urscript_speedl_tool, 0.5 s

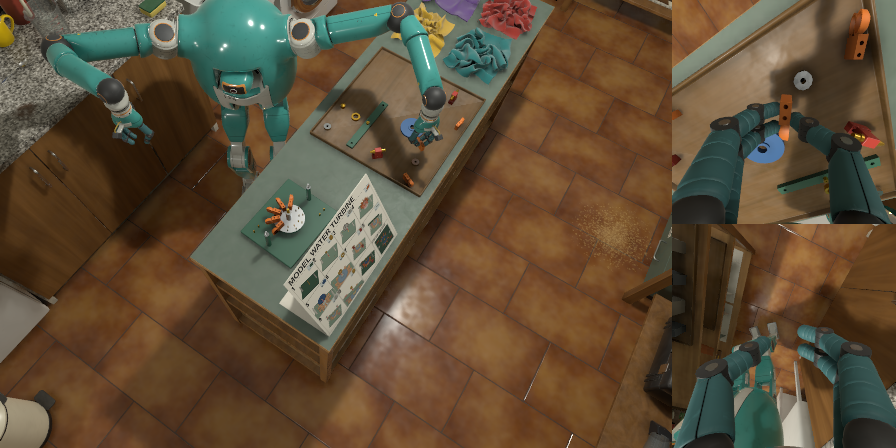R -613 1345 924, 0 100 -1, -99 0 16, 30, tips 0 -24 146, 12 23 147, -12 23 147. L 337 1434 990, 0 100 0, -91 0 -42, 6, tips 0 13 145, 12 -11 146, -12 -11 146. Base. Camera 1520, 2 91 42, 100 -2 0

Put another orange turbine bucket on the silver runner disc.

speedl(in_tool([0.000, 0.000, 0.000, 0.00, 0.00, 0.00]), a=5) # right
rq_move(195) # right
set_thumb([0.000, 0.000, 0.000]) # right
set_index([0.000, 0.000, 0.000]) # right
set_middle([0.000, 0.000, 0.000]) # right
speedl(in_tool([-0.008, 0.235, -0.041, 0.00, 0.00, 0.53]), a=5) # left
rq_move(255) # left
set_thumb([0.000, 0.000, 0.000]) # left
set_index([0.000, 0.000, 0.000]) # left
set_middle([0.000, 0.000, 0.000]) # left
set_base([0.000, 0.000, 0.000])
